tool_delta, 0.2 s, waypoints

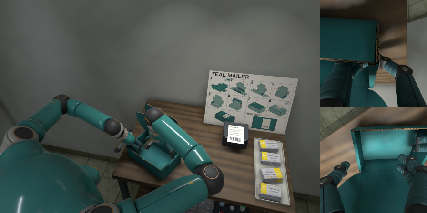R -41 855 699, 6 99 15, -77 -5 63, 102, tips 0 -60 146, 12 59 147, -12 59 147. L -172 958 817, 32 89 32, -75 3 66, 4, tips 0 10 145, 12 -10 146, -12 -11 146. Base. Camera 1791, -4 65 76, 100 6 0

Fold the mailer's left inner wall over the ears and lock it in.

R501445500503497500501t500499500i500501500m500501500 L492499506500500500496t500481490i500516493m500514494 B500500500
